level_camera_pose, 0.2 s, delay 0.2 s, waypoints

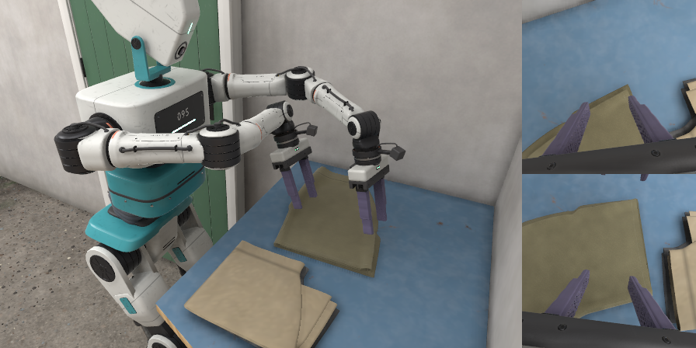R 132 625 944, 31 91 -26, -63 -1 -78, 69. L 299 609 810, 19 96 -22, -64 -4 -77, 69. Base. Camera 1533, 0 50 87, 100 -1 0
R533656486531591474437499422069 L575652452519596478436496423069 B500500500

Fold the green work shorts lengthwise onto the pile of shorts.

R533656487531592474437499422069 L575652453520596478436496423069 B500500589
